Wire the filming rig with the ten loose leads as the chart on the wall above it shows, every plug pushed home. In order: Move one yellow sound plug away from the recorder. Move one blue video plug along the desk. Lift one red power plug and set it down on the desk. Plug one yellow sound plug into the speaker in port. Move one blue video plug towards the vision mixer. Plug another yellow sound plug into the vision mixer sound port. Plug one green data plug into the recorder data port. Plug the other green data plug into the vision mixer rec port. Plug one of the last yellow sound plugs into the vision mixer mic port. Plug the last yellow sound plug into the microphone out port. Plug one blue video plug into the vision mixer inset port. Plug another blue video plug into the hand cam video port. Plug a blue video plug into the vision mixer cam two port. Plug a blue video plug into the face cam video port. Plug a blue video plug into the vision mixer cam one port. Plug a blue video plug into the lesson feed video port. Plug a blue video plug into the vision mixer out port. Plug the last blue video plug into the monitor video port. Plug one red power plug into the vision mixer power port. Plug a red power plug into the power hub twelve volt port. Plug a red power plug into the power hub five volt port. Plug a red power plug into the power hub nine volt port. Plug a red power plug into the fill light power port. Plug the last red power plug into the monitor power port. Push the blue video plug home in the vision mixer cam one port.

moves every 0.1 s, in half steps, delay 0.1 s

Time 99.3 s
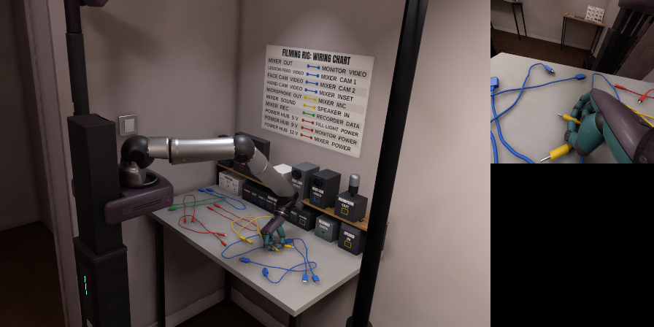C520 R538717596519591464412500453000t518536606i519555608m506544564r490541557l479540552e499612592

Rm500501499r500501499l500501499
Rr499502499
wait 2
Rl502497504
hold
Rl502497503
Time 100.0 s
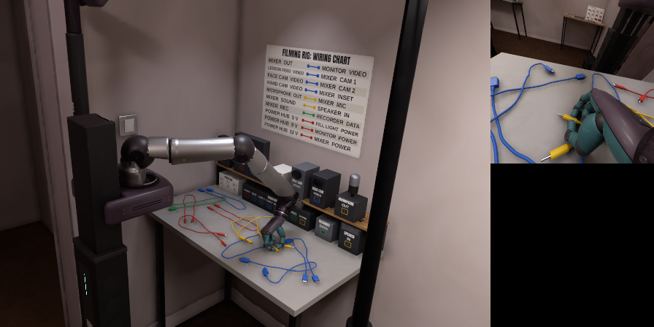C520 R538717596519591464412500453000t518536606i519555608m506545562r490543556l479540552e499612592

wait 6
R498496500
R496484501500498500500
R491460510502492499500
R486432523502480499500
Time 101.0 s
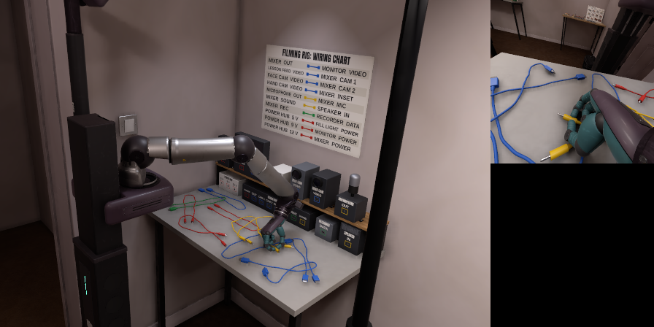C520 R538717596519592465412500453000t518536606i519555608m506545562r490544556l480538554e499612592

R476404548507462497500
R465384570511444498500
R454366592515426499500
R447358605518414500500
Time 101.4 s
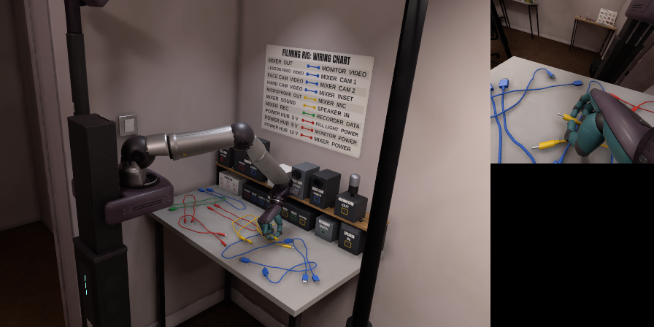C520 R536705602525592471421503439000t518536606i519555608m506545562r490544556l480538554e497597592

R445352612520408503500
R444352614519406505500
R446352615519406508500
R448352615516406510500
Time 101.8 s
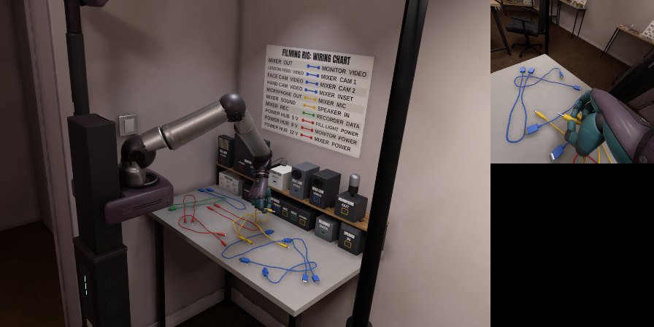C520 R528682620533594495457510410000t518536606i519555608m506545562r490544556l480538554e488573592

R451350614516406512500
R454348608516408512500
R462342594513410513500
R468334575511416515500
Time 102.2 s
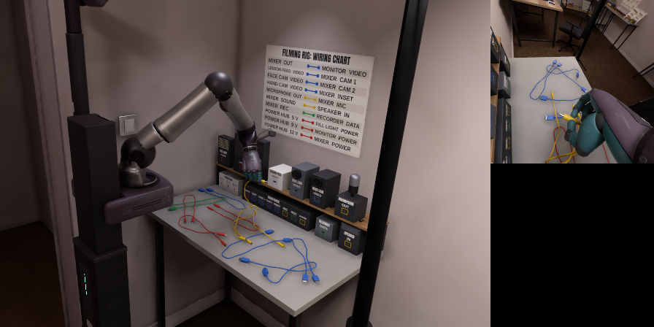C520 R520659639524595518505518402000t518536606i519555608m506545562r490544556l480538554e477557589

R480322549509420514500
R487314528507426514500
R493318511507432514500
R495332503505440514500
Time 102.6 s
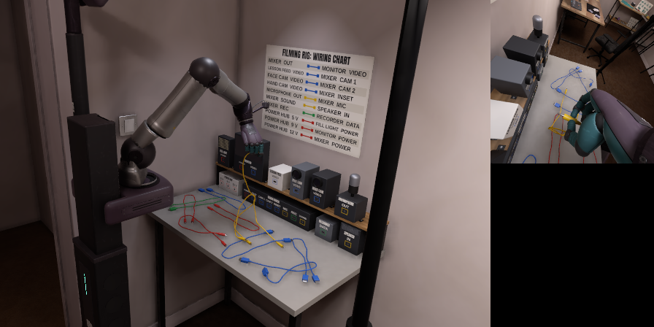C520 R516633649506595530544525414000t518536606i519555608m506545562r490544556l480538554e465545581

R498366500502454511500
R498402500501466506500
R499444498501480504500
R499470498
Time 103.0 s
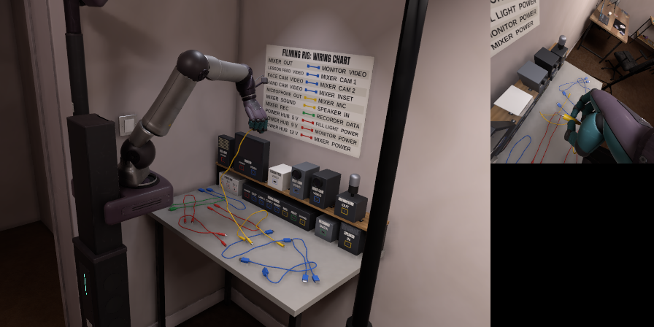C520 R515610650491594532564529429000t518536606i519555608m506545562r490544556l480538554e458541574

R499488498
hold
hold
hold
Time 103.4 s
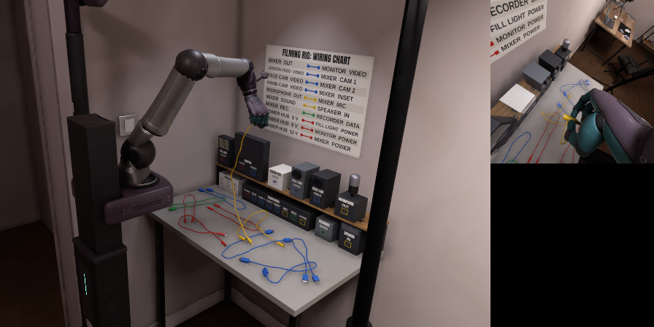C520 R515607650489594532567530433000t518536606i519555608m506545562r490544556l480538554e457540573

hold
hold
hold
hold
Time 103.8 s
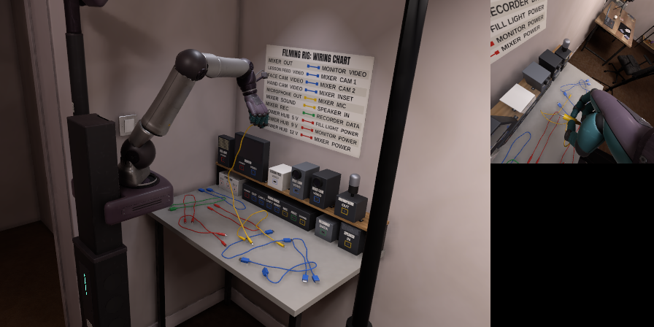C520 R515607650489594532567530433000t518536606i519555608m506545562r490544556l480538554e457540573

hold
hold
R499496496
R500484490499500496500
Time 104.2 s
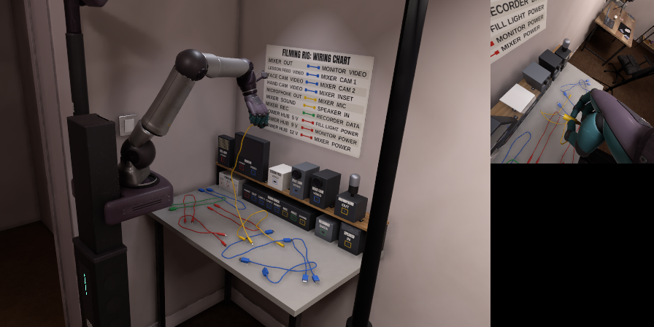C520 R515607650489594532567530433000t518536606i519555608m506545562r490544556l480538554e457540573

R502466482496502491500
R507442471493502484500
R509424463490504479500
R510422459490504479500
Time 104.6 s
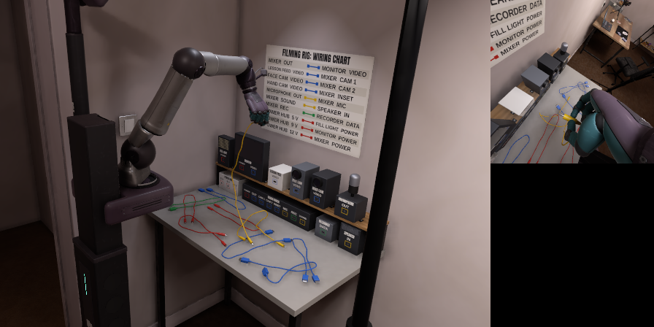C520 R516603648493595530568527432000t518536606i519555608m506545562r490544556l480538554e455539573

R507426463492504482500
R507438469493504484500
R506446473495502486500
R506452475494502488500
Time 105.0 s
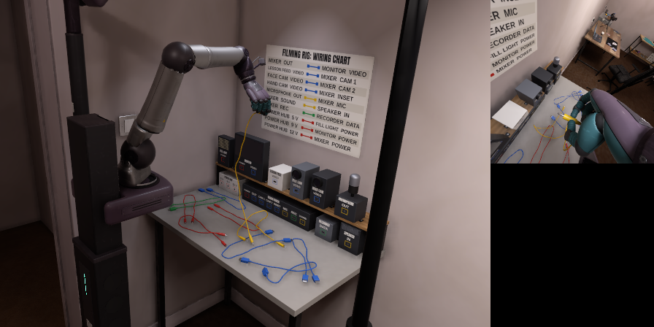C520 R518591642503597526569517429000t518536606i519555608m506545562r490544556l480538554e447535572

R504454476494502488500
R504456476494502488500
R504456476494502488500e476492496
R507456471495504486500e474492496
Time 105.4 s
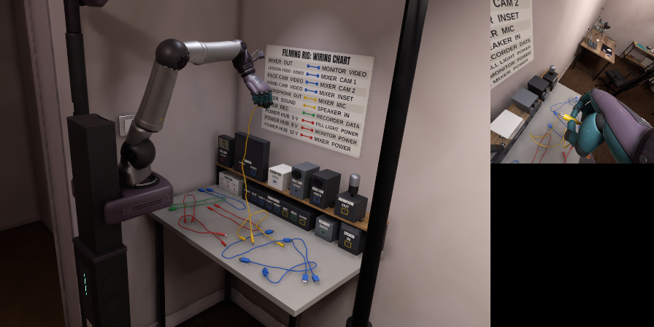C520 R519584639509597523569510428000t518536606i519555608m506545562r490544556l480538554e442533572

R511456463495504486500
R515454452494506482500
R519452439492506480500
R524450425491506477500
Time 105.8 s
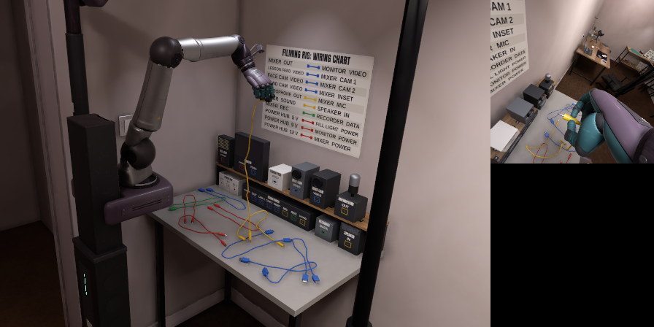C520 R521578634517596520568503427000t518536606i519555608m506545562r490544556l480538554e438532571

R528450416489508475500
R531458413489508477500
R530470415490508479500
R529484421492506482500
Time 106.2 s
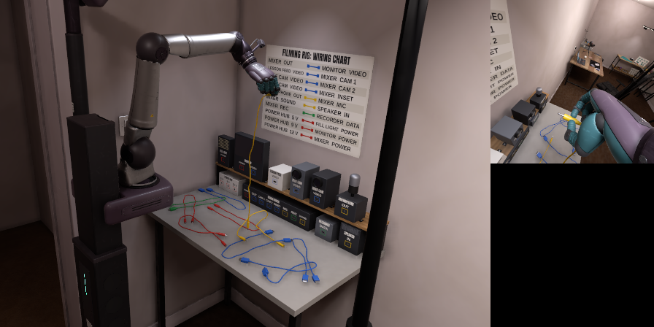C520 R526570622530594514565491424000t518536606i519555608m506545562r490544556l480538554e427529572

R528496426493504484500
R527502430495504486500
R526506432494504488500
R526510432494506488500
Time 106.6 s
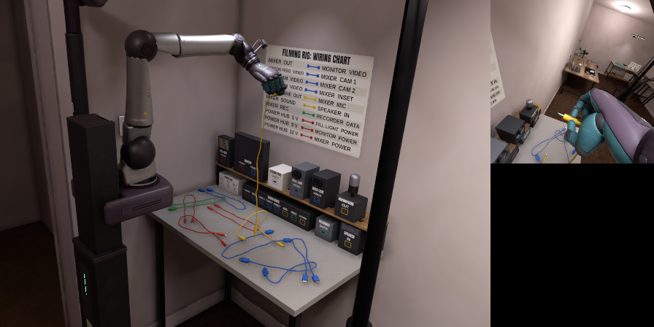C520 R531569610538592510562483423000t518536606i519555608m506545562r490544556l480538554e419528575

R526516432494504488500
R526524432496506489500
R526534434496504489500
R524542440496504489500
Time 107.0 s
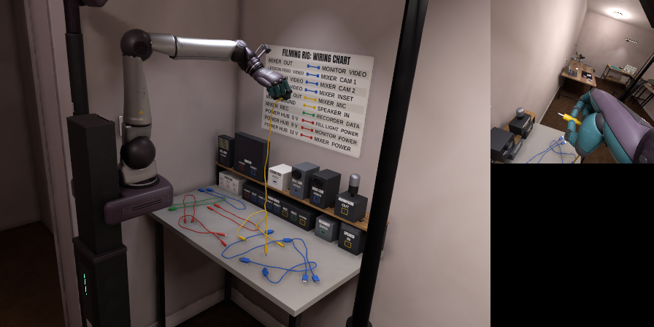C520 R535571600544590506559477422000t518536606i519555608m506545562r490544556l480538554e415528577

R520548449496504491500
R516550459
R512550468499502496500
R510556474
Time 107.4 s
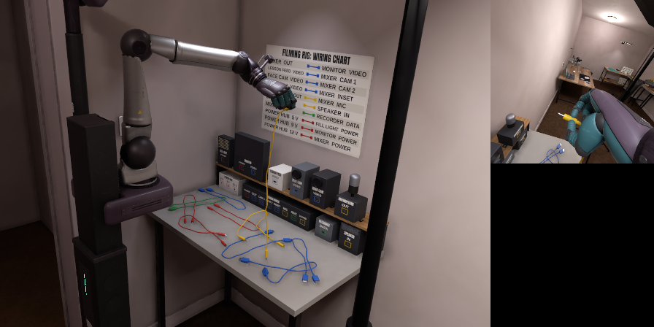C520 R539578591548588504556473421000t518536606i519555608m506545562r490544556l480538554e416528576

R512564476502500500500e530504470
R523584464505496505500e548510452
R537606447510494511500
R552630426515492516500
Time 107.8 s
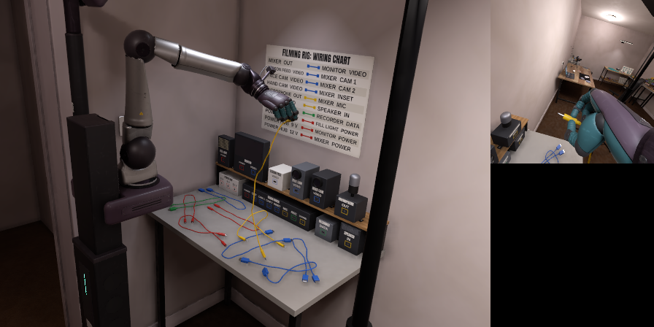C520 R541587587548587504556473421000t518536606i519555608m506545562r490544556l480538554e420528572

R562648412516490518500
R568658405518490521500
R568664403518490521500
R567668415518490519500
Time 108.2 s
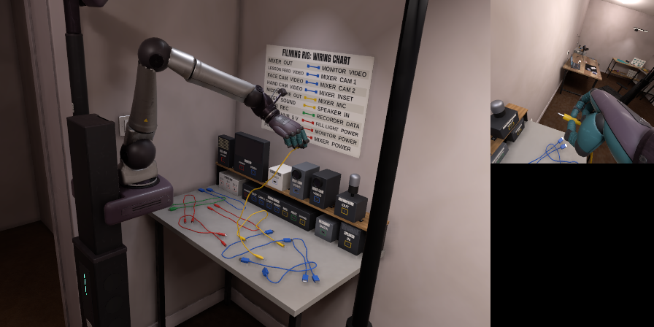C520 R550609576540591513561485422000t518536606i519555608m506545562r490544556l480538554e435533558

R567672432515490516500
R567678460512492511500e621600432
R565682486e626606454
R563686513e629614477
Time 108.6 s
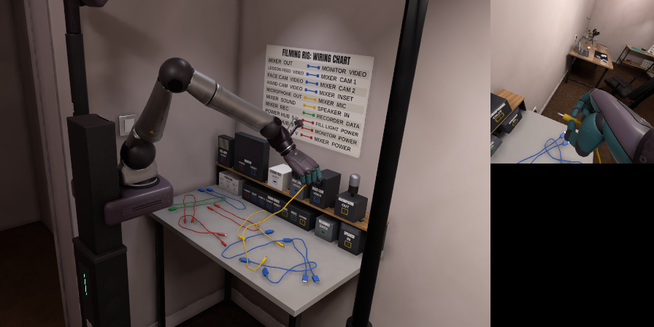C520 R561635564530593523566498425000t518536606i519555608m506545562r490544556l480538554e453546544

R563688529502498500500
R563688537
R562688541
R567684549501500496500e610650530
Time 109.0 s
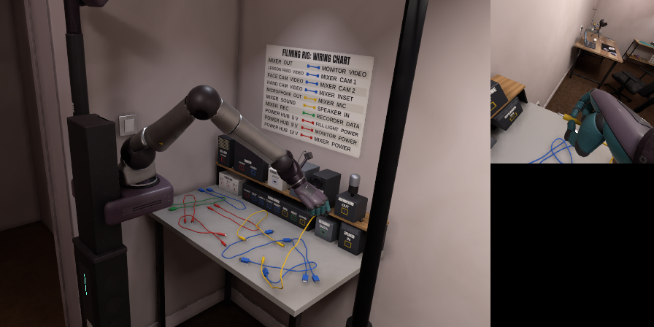C520 R571664567528593526567501426000t518536606i519555608m506545562r490544556l480538554e472564541

R571676556e600660540
R579662566
R584646571
R582618573
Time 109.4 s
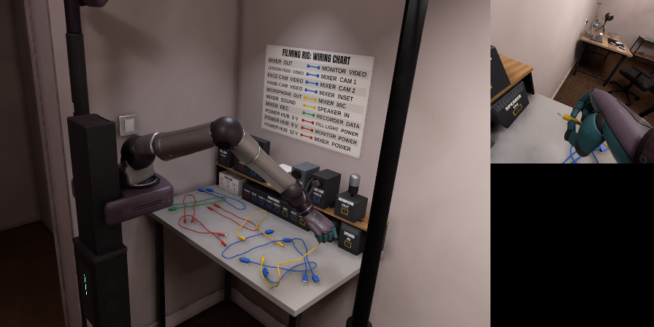C520 R582692575528592527568501426000t518536606i519555608m506545562r490544556l480538554e489588546

R573590566499500498500
R554558550
R536532531
R521512517
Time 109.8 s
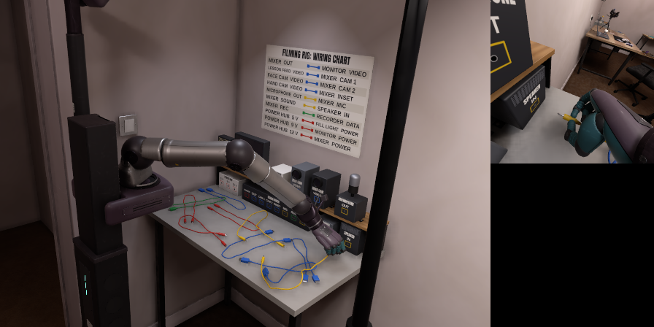C520 R594709585528592527568501426000t518536606i519555608m506545562r490544556l480538554e497607558

hold
hold
hold
hold
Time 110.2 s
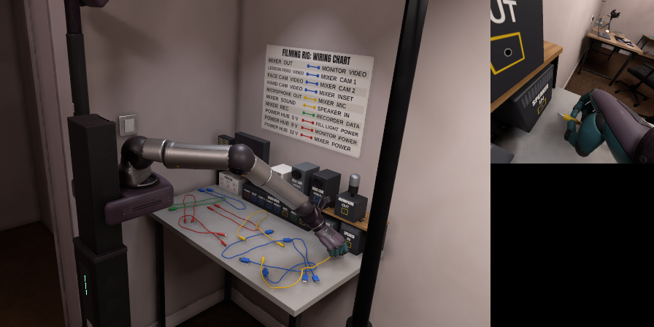C520 R596711587529592526568500426000t518536606i519555608m506545562r490544556l480538554e498611561

hold
hold
R496496501
hold
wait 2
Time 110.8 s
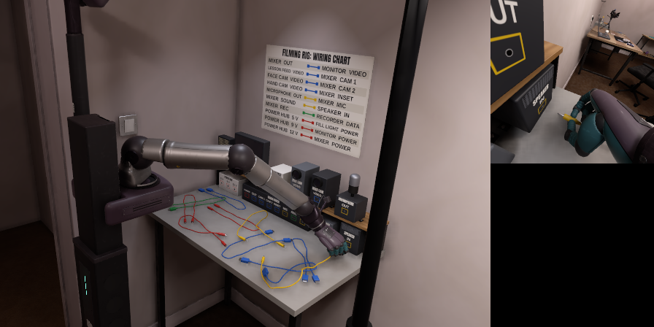C520 R596711587529592526568500426000t518536606i519555608m506545562r490544556l480538554e498611561

R504496507
R513496515
R525496526
R532496532
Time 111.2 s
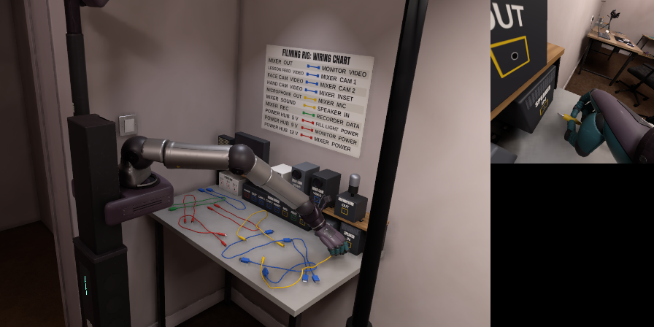C520 R598711588529592526567500426000t518536606i519555608m506545562r490544556l480538554e498611562

R532496532502500499500
R525494524
R514496518503502497500
R510494511503502495500
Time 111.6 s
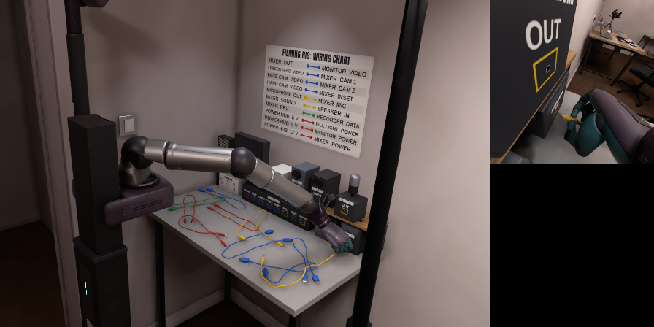C520 R602711593529592527568500426000t518536606i519555608m506545562r490544556l480538554e499616567

R503496507
hold
hold
hold
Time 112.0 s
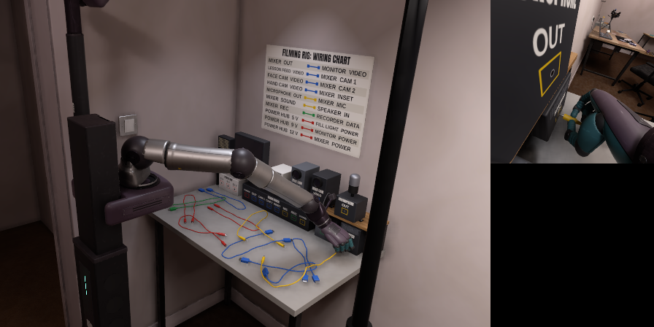C520 R603711594531591528567500426000t518537606i519555609m506545562r490544556l480538554e499617568

hold
R501494504502502499500
R503492507503504497500
R504490509506506493500
R507488512508508492500
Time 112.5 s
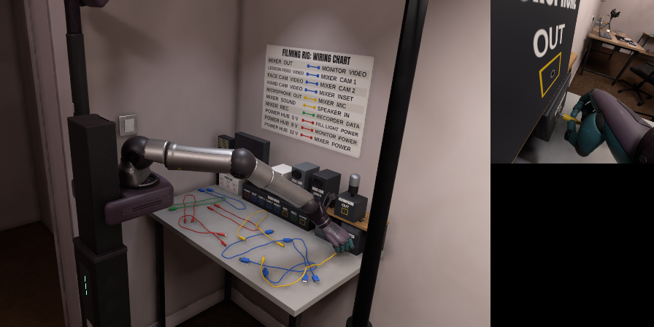C520 R604710594531591528566500425000t518537606i519555609m506545562r490544556l480538554e499617568

R511486515508508492500
R512488517506508493500
R510488519
R510490519503504497500
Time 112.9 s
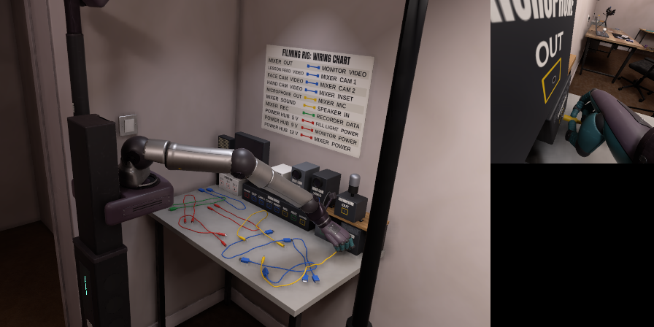C520 R605710595536589530563501422000t516537606i518556609m506545562r490544556l480538554e499617569

R510490519
R508490518
hold
hold
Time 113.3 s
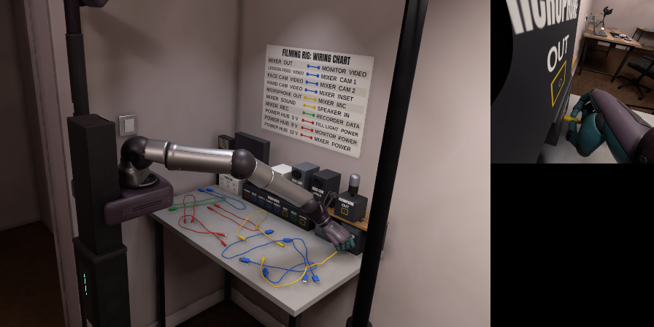C520 R606710596537588529561501421000t516537606i518556609m506545562r490544556l480538554e499618571

R499492506
R496496499500500500500
R495498497
R493498494
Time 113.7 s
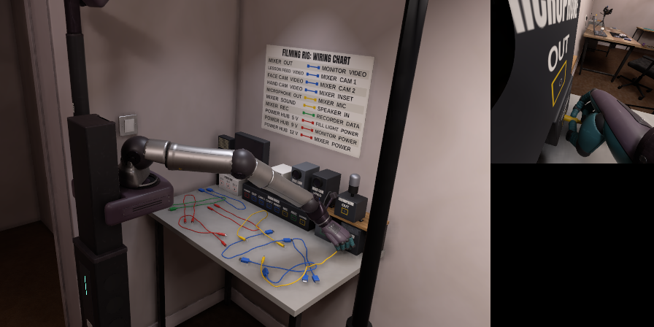C520 R606710596537588530561501421000t516537606i518556609m506545562r490544556l480538554e499618571

hold
R495498497
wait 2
Rt503515491i504484490l500500501
Rt499500500i500499500l500500501
Rt500498500i500502500l501500500
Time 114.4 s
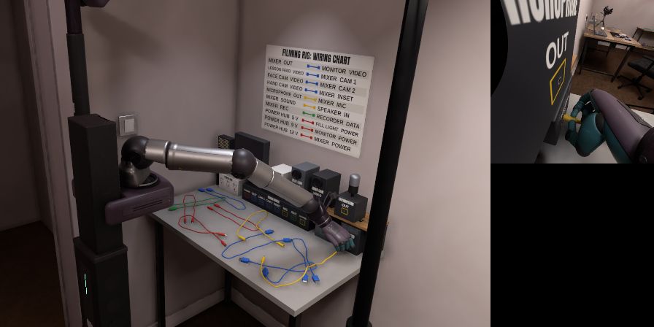C520 R606710596537588530561501421000t517537606i518556609m506545562r490544556l479538554e499618570

Rt500496500i500505500l501500500
Rt500494501i499507499m500499503r500499502l500500501
Rt500495500i499506499m500499506r500498505l500500502
Rt500499500i499502499r500499503l500501504
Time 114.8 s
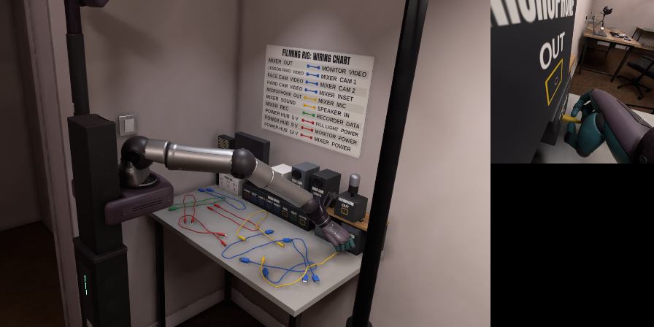C520 R605710595537588529561501421005t517533607i518560609m506545563r490543556l479538554e499618570

Ri500499499m500500506r500498506
Rm500500506r500500504l500501503
Rm500500502
Rm500500502r500500502
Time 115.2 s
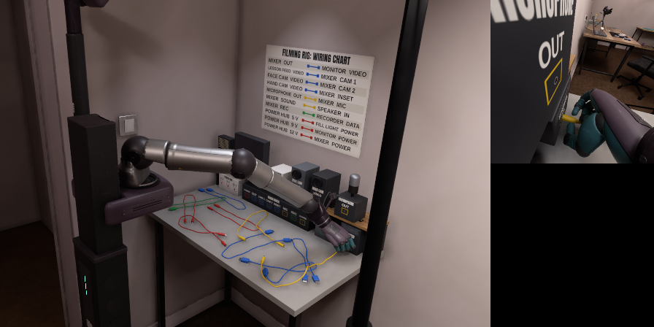C520 R605710595537588529561501421007t517531607i518562608m506544571r490541563l479539558e499618570

Rm500500502
hold
Rr500499501
hold
R496496499t500496500i499504500r500499501
R495492497r500500501
R488484491i500503500
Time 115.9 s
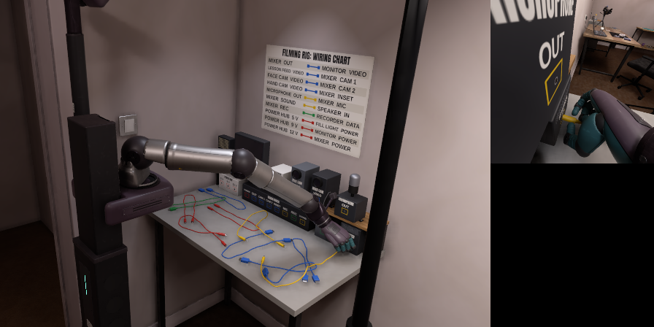C520 R605710595537588529561501421007t517531607i518563608m506544574r490540565l478539559e499618570

R479474483
R459466474
R436458468500502500500e487424443
R404460471
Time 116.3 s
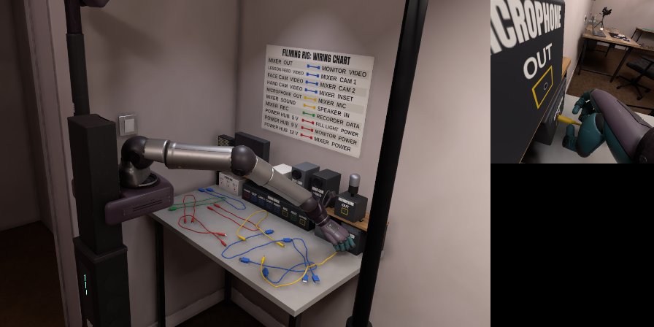C520 R603707593537588529561501421012t517528607i518566608m506544574r490540566l478539559e499613567

R375466481500506502500
R355476503498506501500
R345486531497510503500
R342492560497510503500e489446510
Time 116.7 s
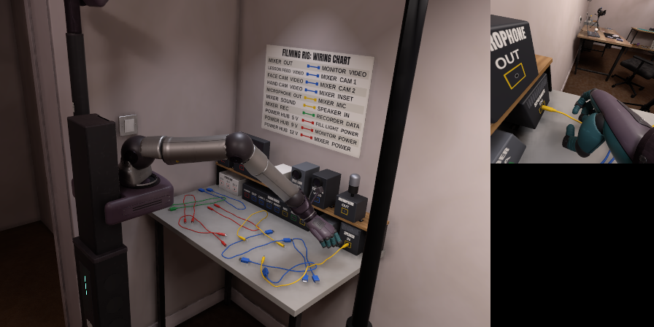C520 R587702590538588528559501419012t517528607i518566608m506544574r490540566l478539559e496598558

R346496585497512505500e497464530
R349498600497512505500e505478550
R351498609497512505500e509488566
R353500611497512503500e511496575
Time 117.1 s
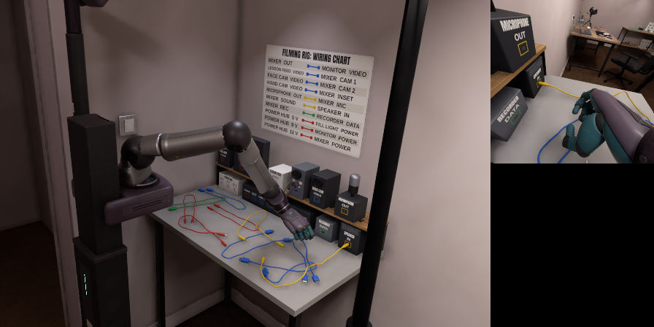C520 R563701601537589525554500416012t517528607i518566608m506544574r490540566l478539559e494591561

R351502609497514503500e513508583
R356508604497514503500e513516585
R365514594497512505500e513528585
R386516576497508503500
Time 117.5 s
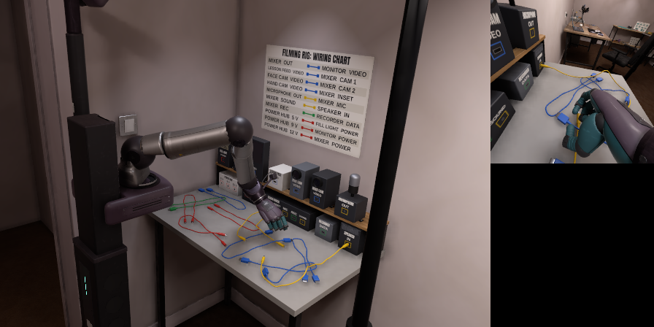C520 R541701617538590521548500412012t517528607i518566608m506544574r490540566l478539559e496591572

R412516553497506503500
R441512533500504502500
hold
hold
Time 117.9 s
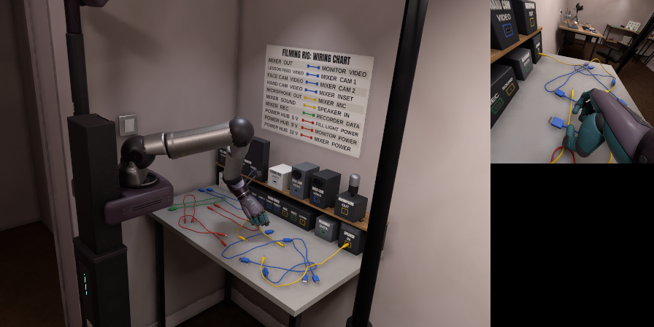C520 R526704627537591518544500410012t517528607i518566608m506544574r490540566l478539559e497594582

hold
hold
R498500500
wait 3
R499500498
hold
hold
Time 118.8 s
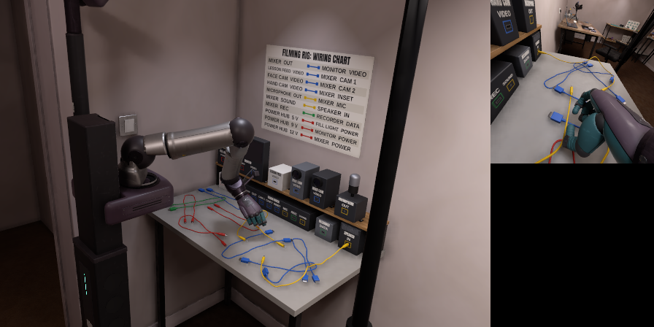C520 R524705628537591518544500410012t517528607i518566608m506544574r490540566l478539559e497595583

R506506499t500496500i499504500
R514512501500502500500
R528524504
R536534504
R538540505500502500500
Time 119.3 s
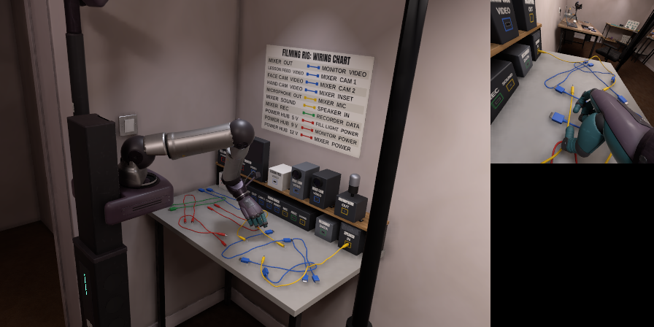C520 R526706628537591518543500410017t517524607i517569608m506544574r490540566l478539559e498597583

R534544504
R524540504500502500500
R512534501
R504524499
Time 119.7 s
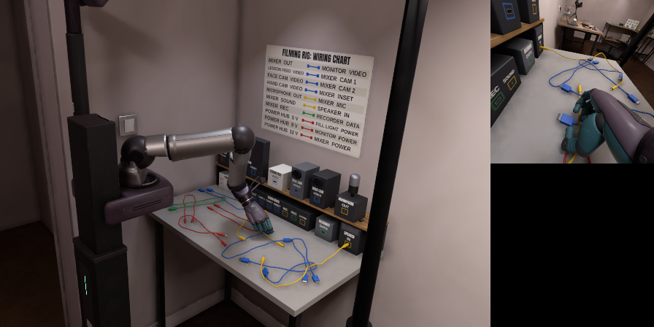C520 R532713629536591517543500410017t517524607i517570608m506544574r490540566l478539559e499602585

R500518498
hold
hold
hold
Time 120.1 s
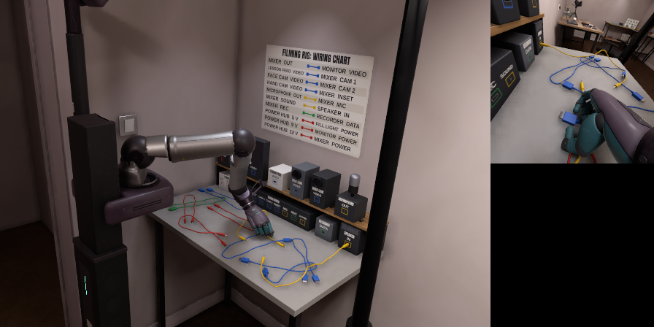C520 R533716629537591517542500409017t517524607i517570608m506544574r490540566l478539559e499605586

hold
Rt501505500i501495500
hold
Rt500504500i500495500
Rt500502500i501495500
